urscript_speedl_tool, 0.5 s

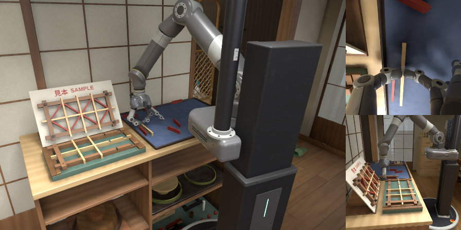R -157 606 1232, 3 100 2, 83 -4 56, 1, tips 0 -14 158, 30 120 161, 0 10 160, -30 120 161. Base. Camera 1432, 1 41 91, 100 -3 0

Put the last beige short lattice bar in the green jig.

speedl(in_tool([-0.013, -0.008, -0.086, 0.00, 0.00, 0.00]), a=5)
rq_move(254)
set_thumb([0.000, 0.002, -0.001])
set_index([0.000, -0.011, 0.008])
set_middle([0.000, -0.010, -0.006])
set_ring([0.000, -0.015, 0.011])
set_base([0.000, 0.000, 0.000])
